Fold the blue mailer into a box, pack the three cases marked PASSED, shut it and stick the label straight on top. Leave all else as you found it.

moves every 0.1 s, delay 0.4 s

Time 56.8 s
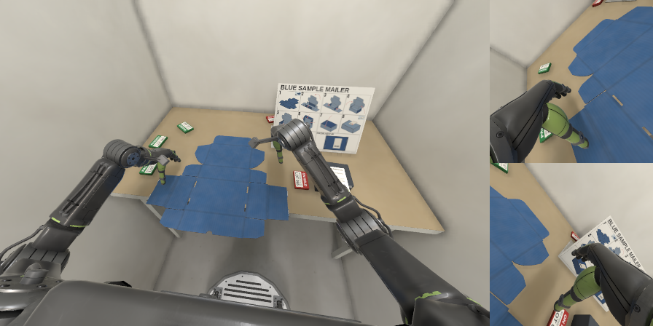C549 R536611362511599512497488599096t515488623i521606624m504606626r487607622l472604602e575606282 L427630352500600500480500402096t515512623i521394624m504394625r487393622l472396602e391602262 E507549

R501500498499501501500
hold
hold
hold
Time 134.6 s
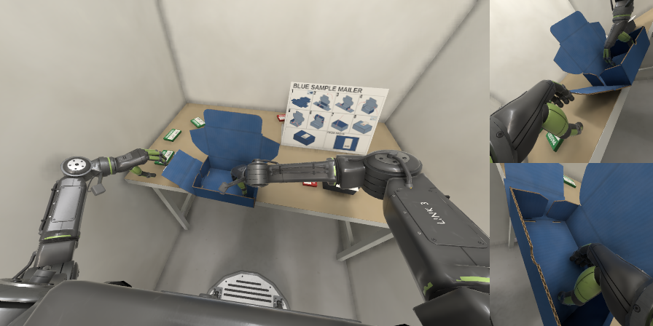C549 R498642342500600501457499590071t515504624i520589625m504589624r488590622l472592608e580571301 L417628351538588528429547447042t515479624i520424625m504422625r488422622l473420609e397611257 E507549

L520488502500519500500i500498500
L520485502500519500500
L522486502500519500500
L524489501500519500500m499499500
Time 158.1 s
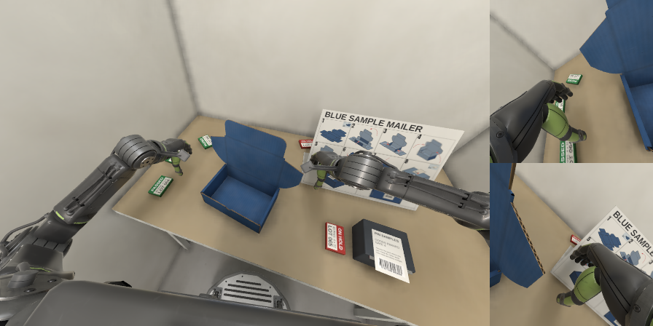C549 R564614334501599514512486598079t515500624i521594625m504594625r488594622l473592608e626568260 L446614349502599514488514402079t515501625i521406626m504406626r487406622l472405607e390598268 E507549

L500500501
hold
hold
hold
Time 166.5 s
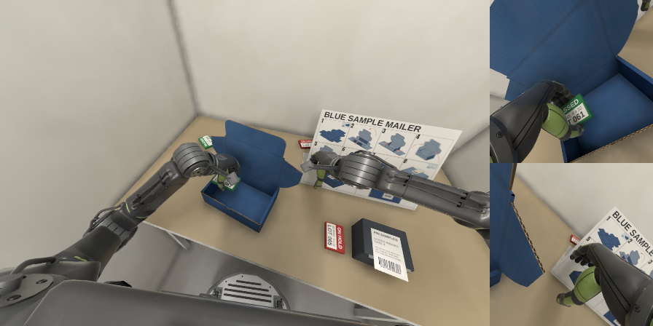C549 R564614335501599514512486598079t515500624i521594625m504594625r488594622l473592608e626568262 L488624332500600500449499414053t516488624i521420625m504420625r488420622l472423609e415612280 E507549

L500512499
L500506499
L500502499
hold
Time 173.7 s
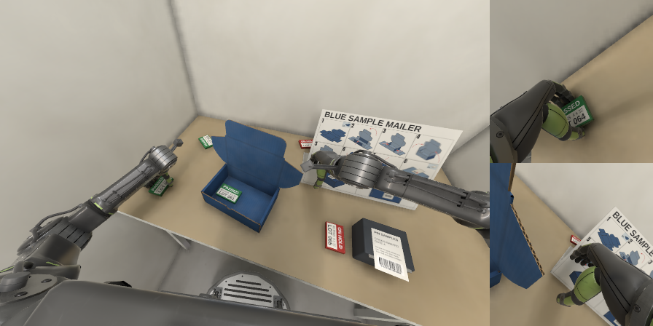C549 R565614335501599514512486598079t515500624i521594625m504594625r488594622l473592608e626568262 L414642347499600501596501471060t515494625i521421625m504417626r488422622l473423609e396600275 E507549

Li500512499
L502497499499501499500i500511499
L502490498
L508480497500504499500
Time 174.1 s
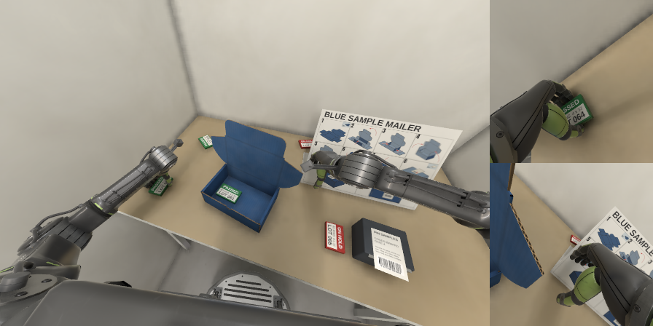C549 R565614335501599514512486598079t515500624i521594625m504594625r488594622l473592608e626568262 L414642347499600501596501471055t516489625i521420625m504418625r488421621l473421609e396600275 E507549

L519470494500510500500
L533467489500518500500
L546469486500525500500
L553473484500529500500e504495511
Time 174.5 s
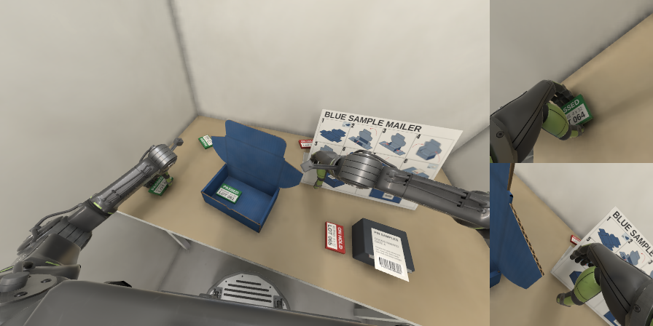C549 R565614335501599514512486598079t515500624i521594625m504594625r488594622l473592608e626568262 L415640346500600500595500470054t516489625i521421626m504420625r488421621l473423609e396600275 E507549

L557474483500530500500e505491516
L557475483500531500500e509490520
L558475483500531499500e513493522
L558479482500531499500e518497522
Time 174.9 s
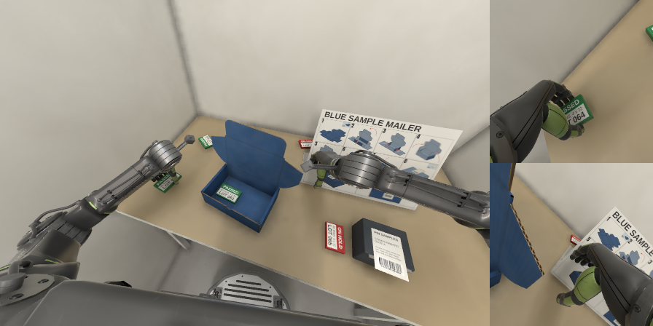C549 R565614335501599514512486598079t515500624i521594625m504594625r488594622l473592608e626568262 L431628342500600500582500443054t515489625i521421626m504420625r488421621l473423609e396598278 E507549

L558484482500531499500e523500521
L558489483500531499500e525503519
L558494483500531500500e527504518
L557497483500531500500e528504517
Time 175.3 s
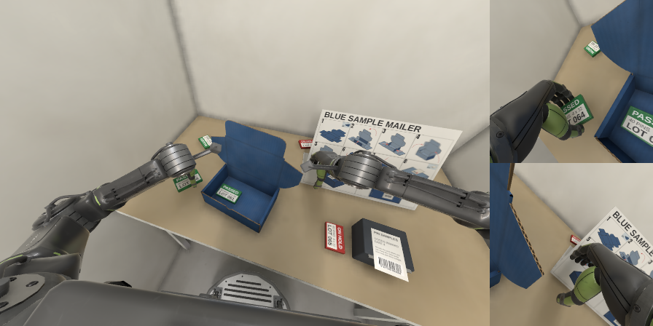C549 R565614335501599514512486598079t515500624i521594625m504594625r488594622l473592608e626568262 L459617333500600500543500410054t515489625i521421626m504420625r488421621l473423609e402595288 E507549

L557498483500531499500e529503515
L555499483500530499500e529502514
L553498484500529499500
L544498486500524499500
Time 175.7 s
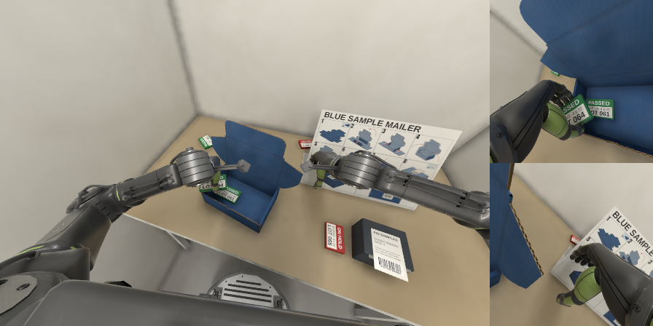C549 R564614335501599514512486598079t515500624i521594625m504594625r488594622l473592608e626568262 L484615326499600500498500400054t515489625i521421626m504420625r488421621l473423609e414596296 E507549

L532498490500517499500
L517499494500510499500
L506499498
hold
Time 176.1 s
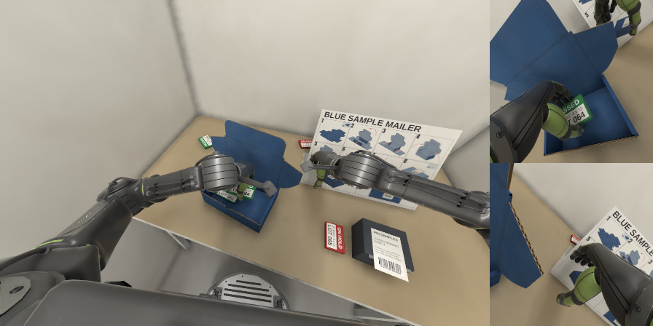C549 R564614335501599514512486598079t515500624i521594625m504594625r488594622l473592608e626568262 L506614320499600500457500410054t515489625i521421626m504420625r488421621l473423609e426597301 E507549

hold
hold
hold
hold
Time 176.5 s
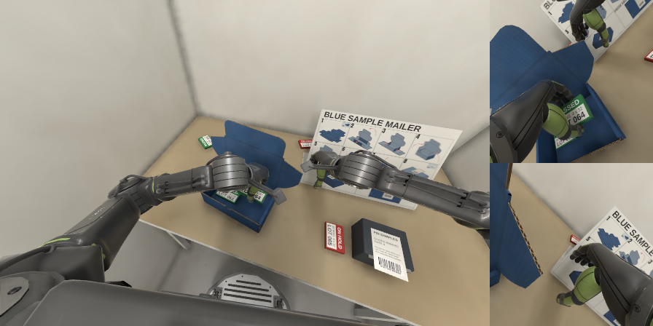C549 R564614335501599514512486598079t515500624i521594625m504594625r488594622l473592608e626568262 L511615318500600500449500414054t515489625i521421626m504420625r488421621l473423609e429597302 E507549

L498498499
hold
L498499500
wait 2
L499506498
L499516498
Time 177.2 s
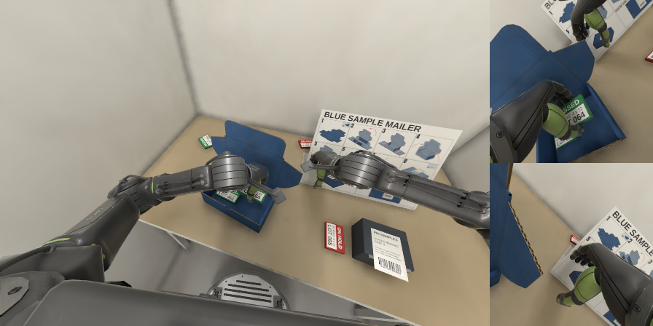C549 R564614335501599514512486598079t515500624i521594625m504594625r488594622l473592608e626568262 L511614318500600500450500414054t515489625i521421626m504420625r488421621l473423609e428597302 E507549

L499529499
L500538499
L500541499
L499538499e492511487
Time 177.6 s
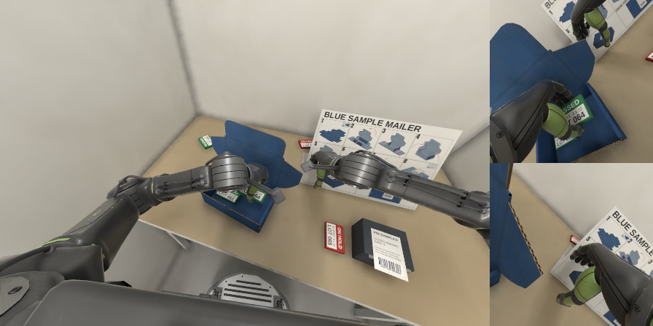C549 R564614335501599514512486598079t515500624i521594625m504594625r488594622l473592608e626568262 L511617319500600500450500414054t515489625i521421626m504420625r488421621l473423609e427599300 E507549

L499529499e494507491
L499520499e496505493
L500512499
L499506499
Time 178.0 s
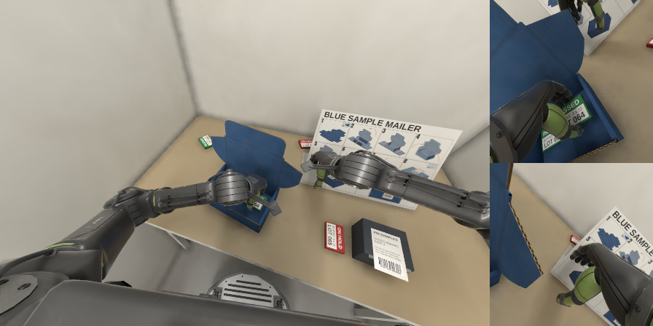C549 R564614335501599514512486598079t515500624i521594625m504594625r488594622l473592608e626568262 L511633318500600500449500414054t515489625i521421626m504420625r488421621l473423609e424605294 E507549

L499502499
hold
hold
hold
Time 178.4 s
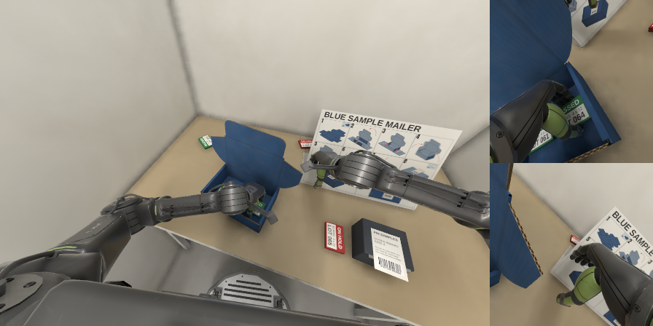C549 R564614335501599514512486598079t515500624i521594625m504594625r488594622l473592608e626568262 L511642319500600500449500414053t515489625i521421626m504420625r488421621l473423609e423606292 E507549

Lt499493500i500506500m500501500r500502500
Lt500501500i500501500m500501500r500501500
Lt500502500i500498500m500498500r500498500l500498500
Lt500503500i500495500m500495500r500495500l500495500
L500499499t500509500i500487500m500489500r500487500l500487499
Lt500511499i500486499m500488500r500487500l500486499
Lt500507499i500491499
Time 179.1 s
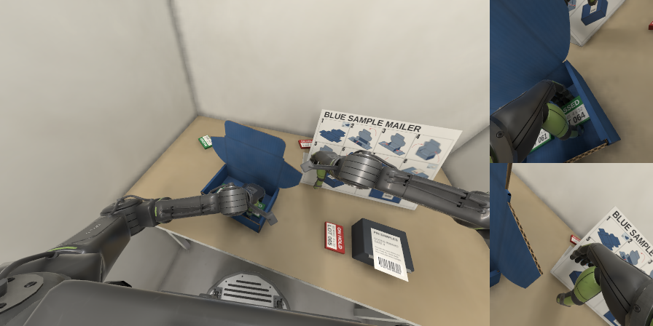C549 R564614335501599514512486598079t515500624i521594625m504594625r488594622l473592608e626568262 L511642319500600500449500414055t515491625i521421626m504420625r488421622l473423609e423607292 E507549

Li500497500
L499498499l500497499
L499496499l500497499
L499489499
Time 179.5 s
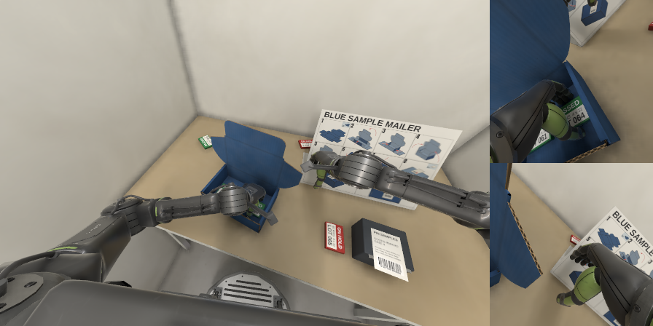C549 R564614335501599514512486598079t515500624i521594625m504594625r488594622l473592608e626568262 L511642319500600500449500414077t515500624i521407625m504408625r487408622l472409608e423607292 E507549

L498478498
L497467497
L496457497501498500500
L492455496502494499500e507487514
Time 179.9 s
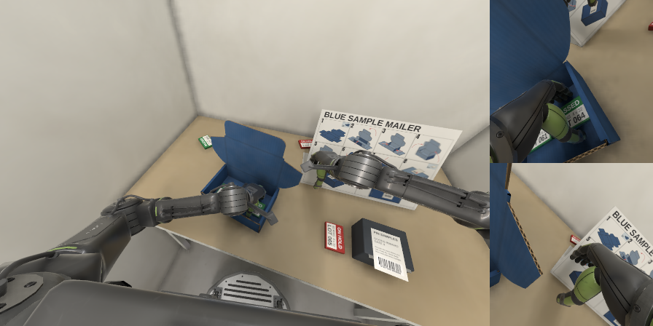C549 R564614335501599514512486598079t515500624i521594625m504594625r488594622l473592608e626568262 L511641319500600500449500414079t515500624i521406626m504406625r487406621l472405607e423606292 E507549

L488462494504488499500e507491510
L484473494505482498500e508498505
L482483494506478498500
L483490495506480498500
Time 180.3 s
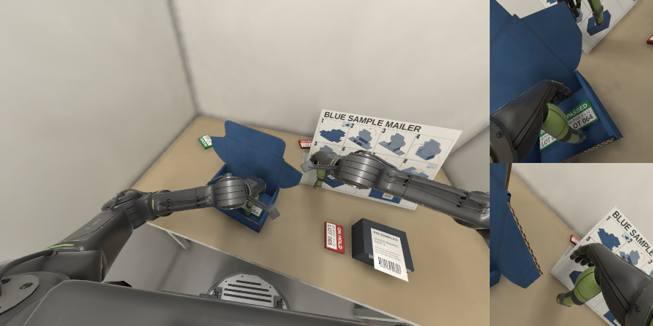C549 R564614335501599514512486598079t515500624i521594625m504594625r488594622l473592608e626568262 L510626318501600501452501413079t515500624i521406626m504406625r487406621l472405607e425602297 E507549

L489494496505485499500e505497504
L493497497503491500500e502489509
Le500491507
hold
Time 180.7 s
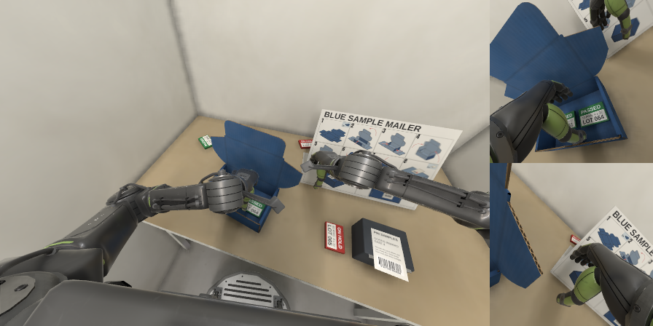C549 R564614335501599514512486598079t515500624i521594625m504594625r488594622l473592608e626568262 L503616316502600510477510403079t515500624i521406626m504406625r487406621l472405607e428602298 E507549

L499499499500500500500
hold
B500500495
B500500481
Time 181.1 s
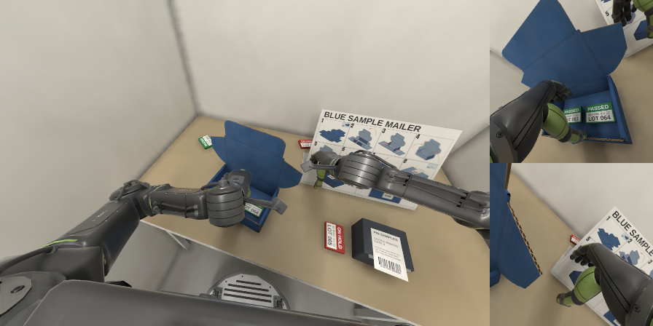C549 R564614335501599514512486598079t515500624i521594625m504594625r488594622l473592608e626568262 L501615315502599514487514402079t515500624i521406626m504406625r487406621l472405607e429599300 E507549

B501501462
B501501449
B501501445
B501500451
B501500465
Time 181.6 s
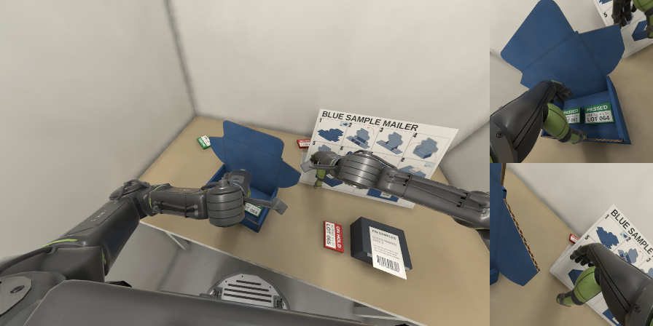C549 R564614335501599514512486598079t515500624i521594625m504594625r488594622l473592608e626568260 L501615315502599514487514402079t515500624i521406626m504406625r487406621l472405607e430599302 E507549

L499499500 B501500485
hold
hold
hold
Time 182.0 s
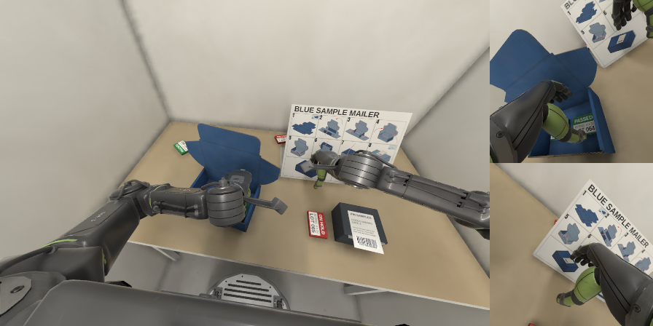C549 R564614335501599514512486598079t515500624i521594625m504594625r488594622l473592608e626568261 L501615315502599514487514402079t515500624i521406626m504406625r487406621l472405607e429599301 E507549

hold
hold
L490499502500498500500
L479499506500495501500e482495497
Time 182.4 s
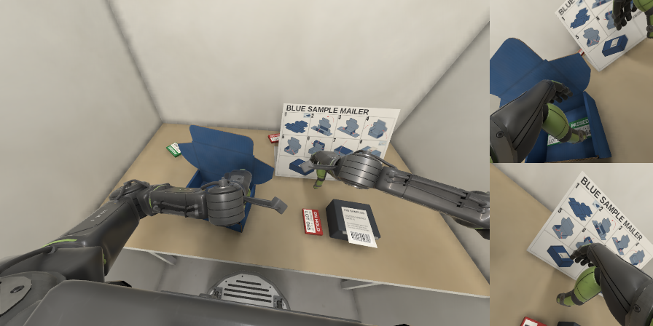C549 R564614335501599514512486598079t515500624i521594625m504594625r488594622l473592608e626568262 L501615315502599514487514402079t515500624i521406626m504406625r487406621l472405607e429599300 E507549

L464500513499492502500e470491494
L453500519499489502500e460489490
L444500521498487503500e454487484
L440499520498487503500e453484479
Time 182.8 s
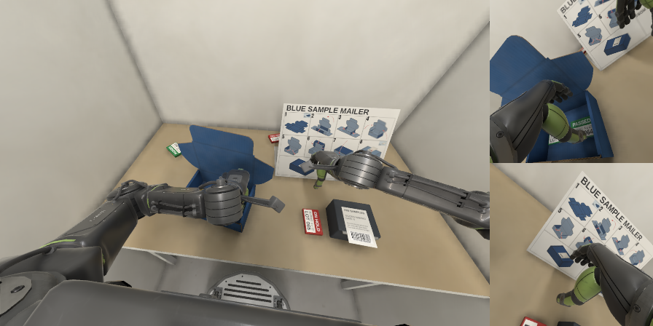C549 R564614335501599514512486598079t515500624i521594625m504594625r488594622l473592608e625568262 L497615317500599514491514401079t515500624i521406626m504406625r487406621l472405607e425599300 E507549

L438499517499487503500e452481475
L437500514499486503500e454479473
L437500514499486503500e459477471
L439500517499487504500e465476472
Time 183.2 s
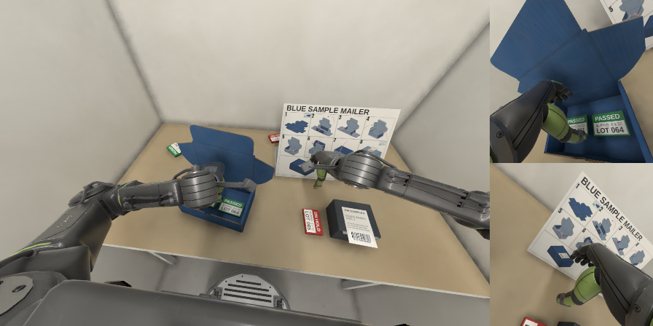C549 R564614335501599514512486598079t515500624i521594625m504594625r488594622l473592608e626568262 L478615324495599511506511401079t515500624i521406626m504406625r487406621l472405607e411595296 E507549

L444499521499490504500e470475475
L452499526
L466499535499506502500
L479499544500517501500
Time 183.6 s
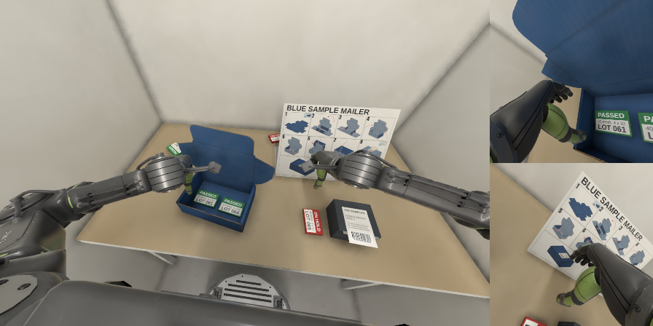C549 R565614335501599514512486598079t515500624i521594625m504594625r488594622l473592608e626568262 L447615333488599507527510404079t515500624i521406626m504406625r487406621l472405607e388583281 E507549

L489499551500525500500
L494499554501529500500
L495501555501531501500
R500499499 L493505553501531501500
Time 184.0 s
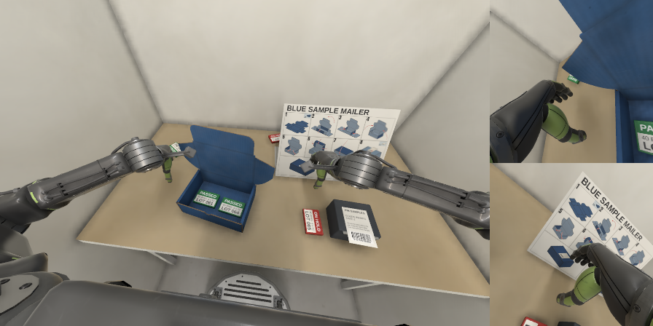C549 R565614335501599514512486598079t515500624i521594625m504594625r488594622l473592608e626568262 L431615348486599506520509402079t515500624i521406626m504406625r487406621l472405607e381575275 E507549

L490511550501530502500
L487517545501528504500e518502525
L485521540501526505500e522503527
L484522537501524506500
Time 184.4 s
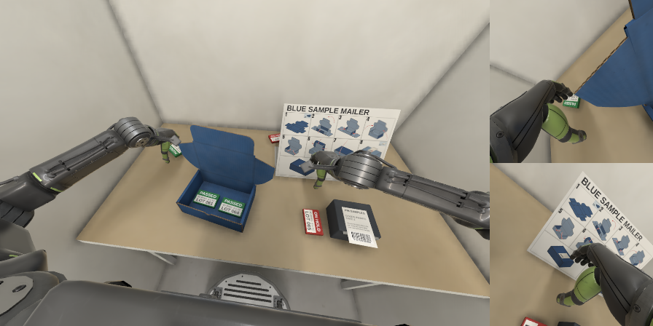C549 R565614335501599514512486598079t515500624i521594625m504594625r488594622l473592608e626568262 L428616368489599510482508402079t515500624i521406626m504406625r487406621l472405607e382575278 E507549

L486522532501521505500
L490518524501516504500
L494511515501511503500
L498504506500506502500
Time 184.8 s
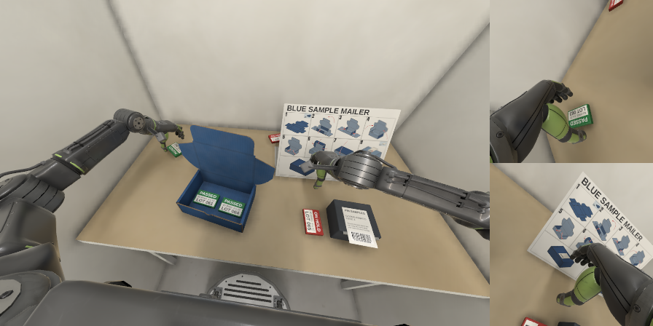C549 R565614335501599514512486598079t515500624i521594625m504594625r488594622l473592608e626568262 L420625389487598515442505419079t515500624i521406626m504406625r487406621l472405607e393577291 E507549

hold
hold
hold
hold
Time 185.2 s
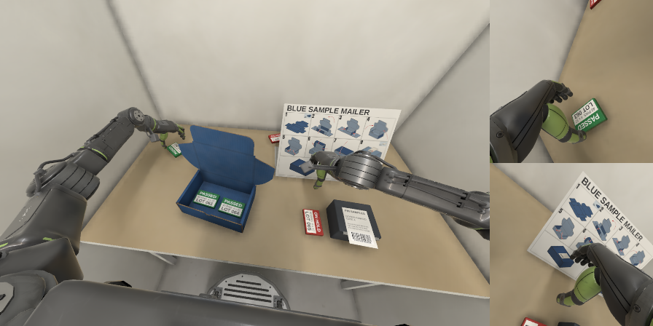C549 R564614335501599514512486598079t515500624i521594625m504594625r488594622l473592608e626568261 L416630397486598517429502430079t515500624i521406626m504406625r487406621l472405607e403578299 E507549

hold
L502499498
hold
hold
hold
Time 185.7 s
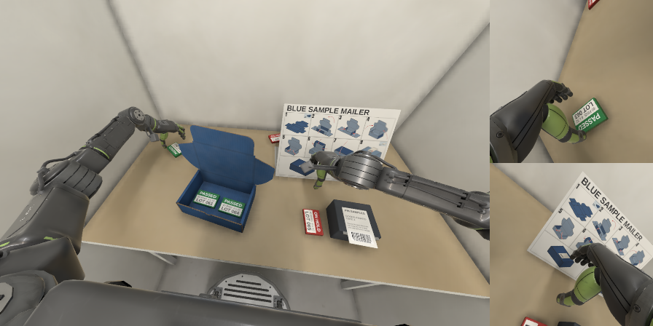C549 R565614335501599514512486598079t515500624i521594625m504594625r488594622l473592608e626568261 L416630397486598517429502430079t515500624i521406626m504406625r487406621l472405607e403578299 E507549

L499507498
L499516498500499500500
L499523499500498500500
L499524499
L499519498
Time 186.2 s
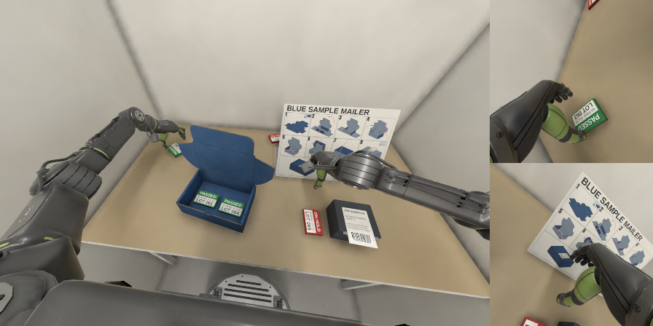C549 R565614335501599514512486598079t515500624i521594625m504594625r488594622l473592608e626568262 L416631397486597517429502430079t515500624i521406626m504406625r487406621l472405607e403578299 E507549

L500511499
L501503499
Lt500499501
hold
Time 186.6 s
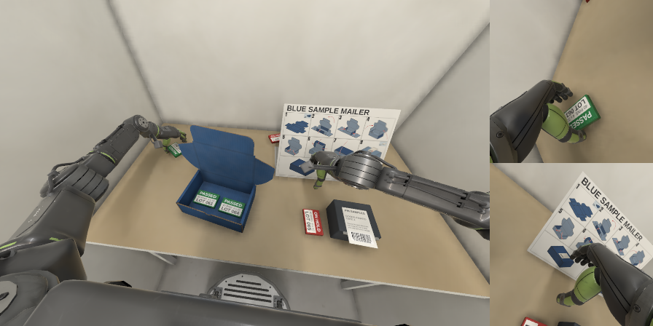C549 R565614335501599514512486598079t515500624i521594625m504594625r488594622l473592608e626568262 L416640397486598517430502429079t515500624i521406626m504406625r487406621l472405607e406582299 E507549

hold
Lt500493500i500505499m500506500r500506500l500505502
Lt500488500i500511500m500512500r500512500l500511502
Li500511500m500512500r500512500l500511502
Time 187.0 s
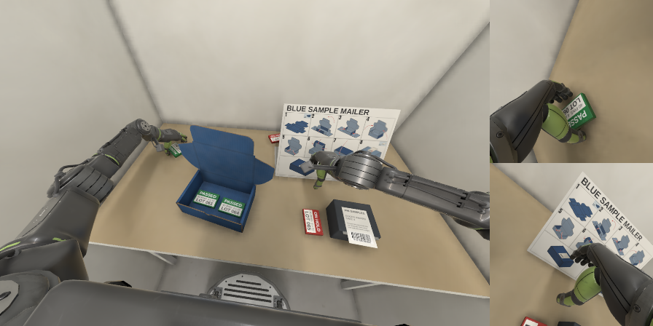C549 R564614335501599514512486598079t515500624i521594625m504594625r488594622l473592608e626568262 L416642397486598517430502429080t515501624i521406626m504406625r487406621l472405607e407583300 E507549

Lt501488500i500513500m500512500r500512500l500513500
Lt501488500i500512500m500505500r500505500l500504500
Lt501501500i500511500m500505500r500505500l500505500
Lt501502500i500505500m500501500r500504500
Li500505500m500501500l500503500
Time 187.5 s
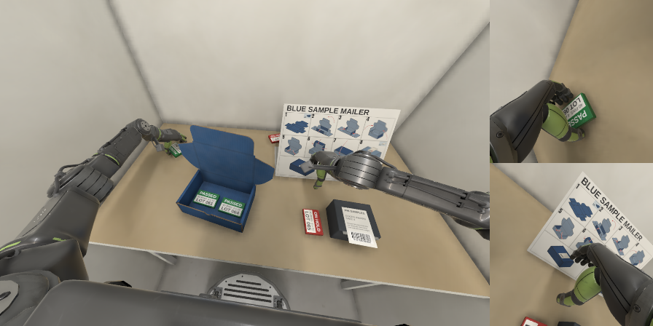C549 R564614335501599514512486598079t515500624i521594625m504594625r488594622l473592608e626568262 L416642397486597517430502429065t514495624i521413625m504416625r488416622l473415609e407583300 E507549

Lt501494500i500501500r500503500l500503500
Lt502487500i500503500m500502500
Lt502482499i500506499m500503499
Li500507499m500504499
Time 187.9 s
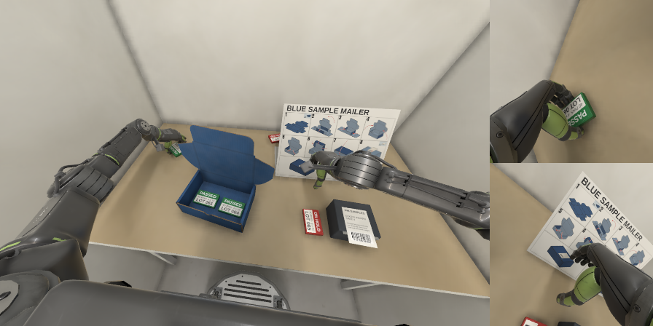C549 R564614335501599514512486598079t515500624i521594625m504594625r488594622l473592608e626568262 L416642397486597517430503429056t514493624i521421626m504422625r488423622l472422609e407583300 E507549

Lt501484499i500509499m500506499r500503500l500502500
Li500509499m500507499
L500500499
L500496498
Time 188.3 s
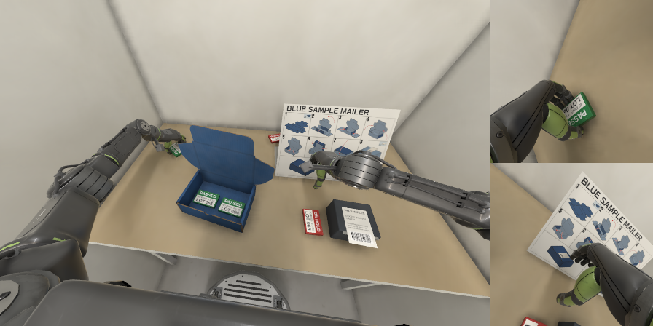C549 R564614335501599514512486598079t515500624i521594625m504594625r488594622l473592608e626568262 L416642397486597517430502429054t514490624i521421625m504421625r488426622l472424609e407583300 E507549

L500489496500499500500
L502479489500496500500
L505473479500493500500
L508475467500490500500e462487471
L511479459500487500500
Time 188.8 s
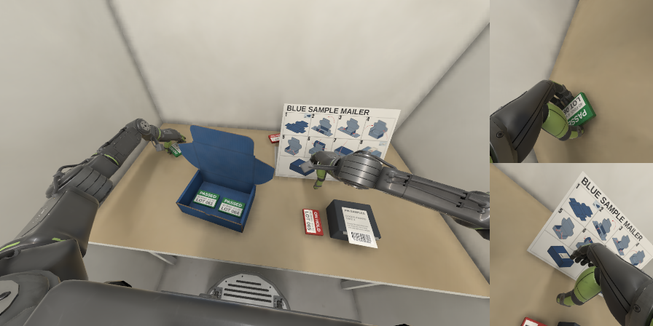C549 R564614335501599514512486598079t515500624i521594625m504594625r488594622l473592608e626568261 L416641396485597517430502428053t515491625i521422625m504422626r487427622l472426609e405582299 E507549

L514483452500485500500
L517483447500482499500t499483498r500502499
L518483443500481499500
L518483443499481499500
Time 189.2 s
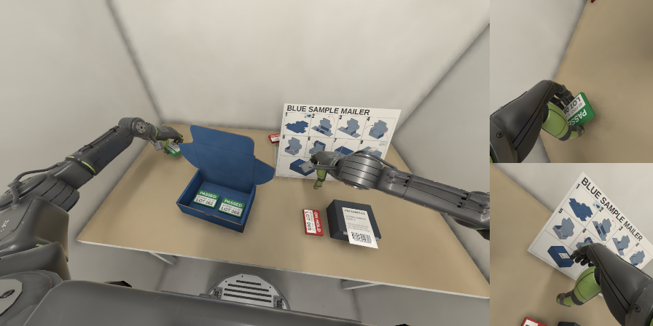C549 R565614335501599514512486598079t515500624i521594625m504594625r488594622l473592608e626568262 L418631384483597515441502419053t515491625i521422625m504422626r487427622l472426609e390577287 E507549

L518483444499481500500
L520484446499482500500
L527486452499487500500
L536487460500493500500
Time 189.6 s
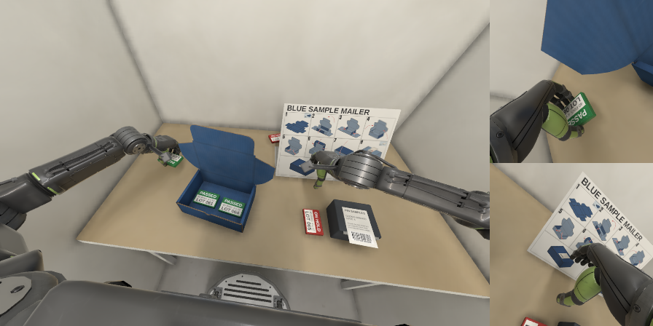C549 R565614335501599514512486598079t515500624i521594625m504594625r488594622l473592608e626568262 L425625360480597510465503407053t515490624i521422625m504422626r487427621l472426609e379572273 E507549

L545489467499499500500
L552491473499504500500
L557492477499507500500e530525535
L558492478499507500500e537524539
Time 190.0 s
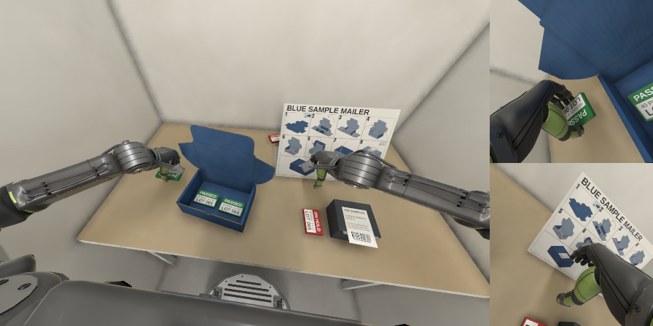C549 R565614335501599514512486598079t515500624i521594625m504594625r488594622l473592608e626568262 L437619340478597507483503402053t514490624i521422625m504422626r487427621l472426609e378572271 E507549

L555492478500507500500
L552493478500507500500
L542494482500505500500t498484499
L528495488500504500500
